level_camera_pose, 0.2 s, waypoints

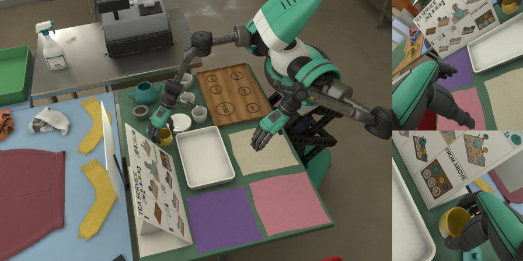R -225 1201 1093, 2 100 0, -70 1 -72, 63, tips 15 9 124, 21 86 125, 4 88 125, -13 82 122, -28 84 109. L 184 1069 934, 0 100 -1, 90 0 43, 96, tips 15 12 123, 21 -106 124, 4 -106 125, -13 -107 122, -28 -104 102. Base. Camera 1282, -5 73 68, 100 7 0
R444800523502600500430501428063t500500500i500500500m500500500r500500500l500500500 L546767484500600499590500543096t500500500i500500500m500500500r500500500l500500500 B500500500

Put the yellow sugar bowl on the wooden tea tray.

R444793526501600500430500428049t499518498i500491499m500494499r500497500 L546767484500600500590500543096
